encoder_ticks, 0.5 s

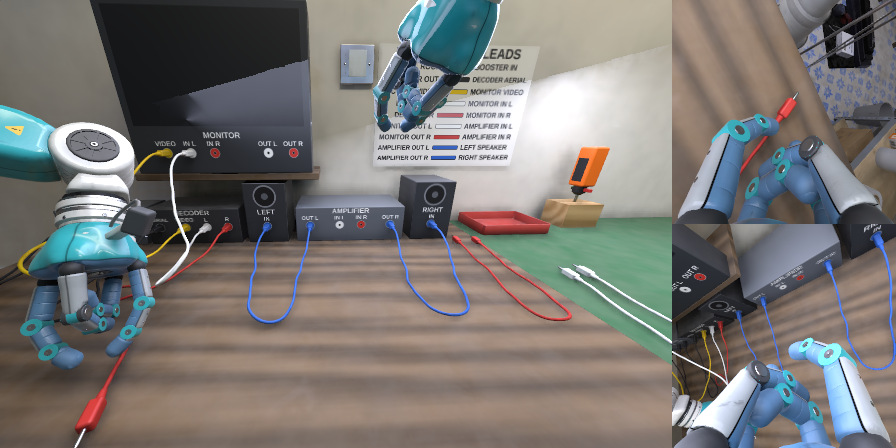R joints 102 55 -78 120 -111 68 72, 485 -78 1083, 60 26 -76, -69 -30 -65, 0, tips 0 18 96, 15 0 123, 0 -16 68, -15 0 123. L joints 71 63 -84 101 -59 81 -111, 337 241 866, -55 -25 -80, -73 -32 60, 0, tips 0 -18 96, 16 0 123, 0 16 68, -15 0 123. Torso joints 427. Base. Head 0 20. Camera 170 0 1060, 94 0 -35, 0 -100 0
3204,2673,1162,3418,784,2818,2865,0,0,18,96,15,0,123,0,-16,68,-15,0,123,2852,2764,1096,3202,1373,2972,781,0,0,-18,96,16,0,123,0,16,68,-15,0,123,427,0,0,2048,2049,2277

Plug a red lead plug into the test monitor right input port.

3203,2673,1161,3419,782,2817,2867,0,0,24,85,15,0,123,0,-17,78,-15,0,123,2848,2759,1077,3224,1361,2941,795,0,0,-23,85,16,0,123,0,17,77,-15,0,123,428,0,0,2048,2049,2277
